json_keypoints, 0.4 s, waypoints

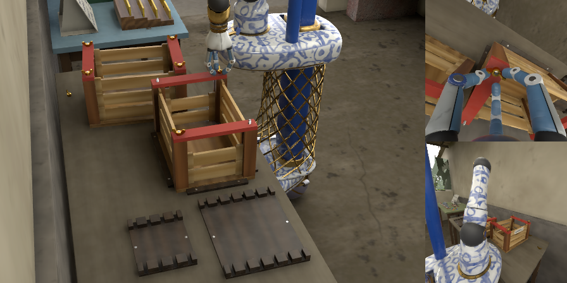R 300 366 1008, 1 0 -100, 3 100 0, 25, tips 0 -21 147, 18 10 147, -17 10 146. Base. Camera 766 2001 1953, -21 -78 -59, -96 26 0
{"arm": {"points": [299.5, 365.5, 1127.5, 299.6, 343.0, 1007.5, 301.0, 388.1, 1007.5], "thumb": [0.0, -20.7, 146.7], "index": [18.4, 10.3, 146.8], "middle": [-17.2, 9.9, 146.1]}, "base": [0.0, 0.0, 0.000]}

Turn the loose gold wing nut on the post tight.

{"arm": {"points": [300.6, 359.8, 1127.5, 287.9, 341.7, 1007.4, 314.5, 377.9, 1007.6], "thumb": [0.0, -20.1, 146.5], "index": [17.0, 10.4, 146.3], "middle": [-17.5, 10.0, 146.3]}, "base": [-0.1, 0.0, 0.000]}
